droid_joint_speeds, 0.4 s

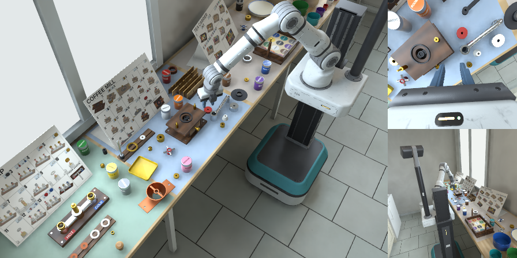R joints 32 40 90 -12 51 97, 541 -350 166, -9 -14 -99, -85 53 0, 34. Torso joints 595. Base. Camera 1508 260 1410, -50 -36 -78, -58 81 0

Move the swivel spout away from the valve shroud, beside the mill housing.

[0.14, -0.05, 0.21, 0.16, -0.10, 0.46, 0.69, 0.000, 0.000, 0.000, 0.000]
